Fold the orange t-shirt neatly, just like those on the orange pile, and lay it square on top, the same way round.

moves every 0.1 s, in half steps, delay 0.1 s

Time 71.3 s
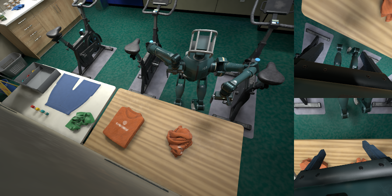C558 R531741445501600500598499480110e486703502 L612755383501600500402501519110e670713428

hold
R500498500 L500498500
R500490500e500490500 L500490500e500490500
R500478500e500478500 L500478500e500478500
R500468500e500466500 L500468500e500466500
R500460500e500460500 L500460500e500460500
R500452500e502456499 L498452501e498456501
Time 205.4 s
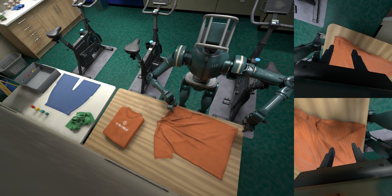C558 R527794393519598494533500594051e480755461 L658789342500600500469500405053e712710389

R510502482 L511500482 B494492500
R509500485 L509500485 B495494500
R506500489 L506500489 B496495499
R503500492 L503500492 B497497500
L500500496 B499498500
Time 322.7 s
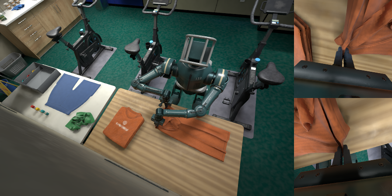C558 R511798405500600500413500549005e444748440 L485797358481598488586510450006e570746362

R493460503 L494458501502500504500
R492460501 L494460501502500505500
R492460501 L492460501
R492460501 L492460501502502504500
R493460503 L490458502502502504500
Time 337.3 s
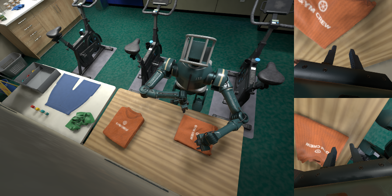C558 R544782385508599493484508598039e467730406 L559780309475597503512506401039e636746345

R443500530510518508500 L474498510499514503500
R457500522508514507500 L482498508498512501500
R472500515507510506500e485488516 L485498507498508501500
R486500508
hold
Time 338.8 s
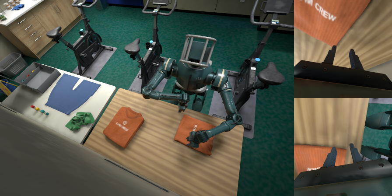C558 R540790389484599505516497599039e473729402 L544788318468594510483504401039e629752345

R535532491505520522500 L459538532500522511500
R535532491505520520500 L461538531500522511500
R535532491505522520500 L460536529500520511500
R535532491505522520500 L462534528500520511500
R533530491506518517500 L464532527500518509500
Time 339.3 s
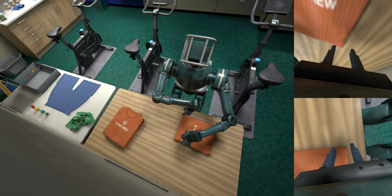C558 R550798386467593515536498593042e492733392 L534798326461591517464502407042e624758347

R527524492505516515500 L469528523499516507500
R522518495503512512500 L477522517501512506500
R514512496501508508500 L485516511502508504500
R507506497500504504500 L492508506501504502500
R502502499 L497502503
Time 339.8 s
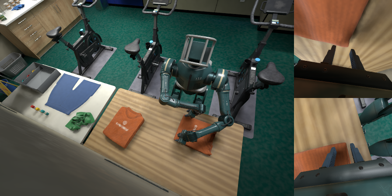C558 R555804384459588522547500588042e506737390 L527804331459588522453500412042e619763348

hold
hold
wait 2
R500504500 L499504498
R500510500 L501508497
R500516500 L502514499
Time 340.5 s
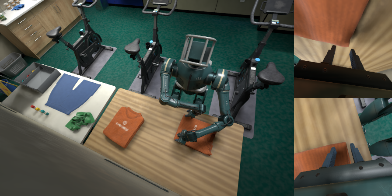C558 R555804384458588522547500588042e507737390 L527804331459588522453500412042e619763348

R500520500 L502520499
R499524498 L501524497
R497526499 L501526497
R498528501 L501528497
R500528500 L502528499
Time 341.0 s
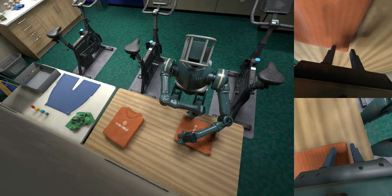C558 R555809384458588522547500588042e507741390 L527809330459588522453500412042e618765349

R499526498 L500524500
R499522498 L499520498
R500516500 L499516498
R500512500 L502512499
hold
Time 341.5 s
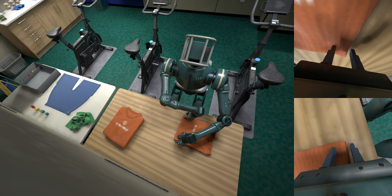C558 R555816384458588522547500588042e508744390 L527815330458588522453500412042e618767350

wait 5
R500504500
hold
hold
R498504501
hold
hold
hold
R499504498502500499495 L502508499497502499495
hold
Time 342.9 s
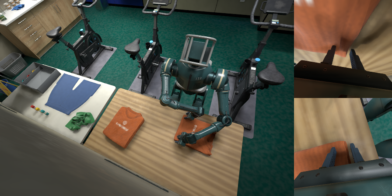C558 R555816384458588521547501588042e508744390 L527815330458588523453500412042e618767350

R497504499502500499493 L503508501500500500490
R497506499 L503508501
R497504497501500497495 L503508501497500499494
R497504497 L503508503497500499500
R499504498502500499494 L503508503499500498494
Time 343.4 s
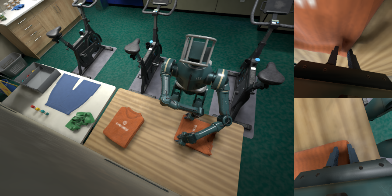C558 R554816383459589521547501588027e508744390 L528815331458588523452500412027e619767350

R498504496 L503508503500500500500
R497506497502500499494 L503508503500500500494
R497506497 L504508505
R498504496502500499494 L504508505499500498493
R497504497 L504508505
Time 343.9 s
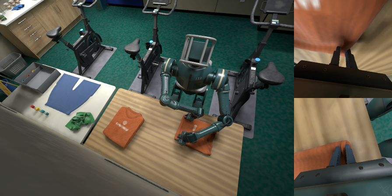C558 R554816382458588521547501588013e508744390 L528815332458588523452500412014e620768350

R497504497502500499496 L504508505499500498496
L504508505
R498504496 L504508505
R498506496 L504508505
hold
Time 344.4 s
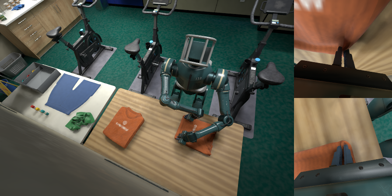C558 R553816381458588522547500588008e508744390 L529815333458588522453499412008e621768351

R497504499
hold
L501508502
R499504498
hold
hold
R497506499
hold
R499504498
hold
hold
R497506499
hold
hold
R499504498
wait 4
R497506499
hold
hold
R499504498
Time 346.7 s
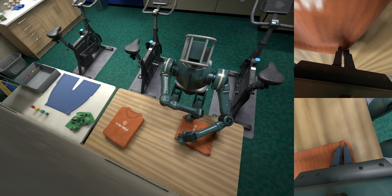C558 R553816381458588522547500588008e507744390 L529815333458588522453499412008e621768351

hold
hold
R498506501
hold
R499504498
hold
R497506499
hold
R499504498
hold
hold
R498506501
hold
R499504498
hold
hold
R498506501
hold
R499504498
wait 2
R498506501
hold
R499504498
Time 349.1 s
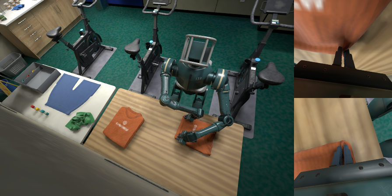C558 R553816381458588522547500588007e508745390 L529815333458588522453499412008e621768351

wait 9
R498504501499500498497 L503508501502500499497
hold
hold
R499506498
hold
R499504498500500500497 L501508502499500498497
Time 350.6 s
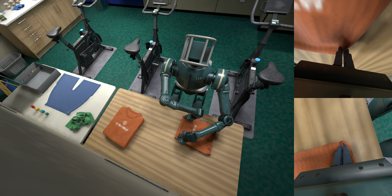C558 R553816381459588522547500588004e507745390 L529815333458588522453499412006e621768351

hold
hold
hold
R499498498 L503500503
R499488498 L503494503502500499500
R499476498 L503482501502498499500
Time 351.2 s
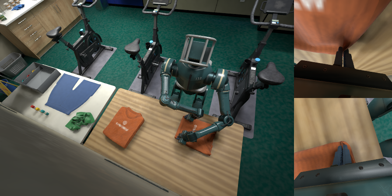C558 R553816381459588522547500588003e507744390 L529815333458588522453499412005e621768351

R501466497500498500500 L500470500
R502458499 L502460499502498499500
R501452497500498500500 L504456498502498499500
R502450495500496500500 L504454498500498500500
R503450497e499464498 L503452497500496500500
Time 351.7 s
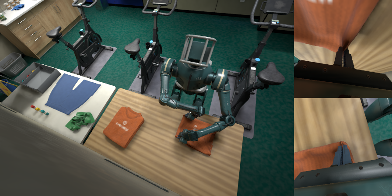C558 R554807380459589521546500589003e506739390 L530807333458588522454501411005e622764349

R504450498501496502500e505454498 L505452496502496499500
R504452498501496502500e506448499 L506452495500496500500e502486495
R503452497500494500500e504454500 L508452494500496500500e506482493
R503452497e503450503 L507452492500494500500
R503450497500496500500e504448505 L509450491
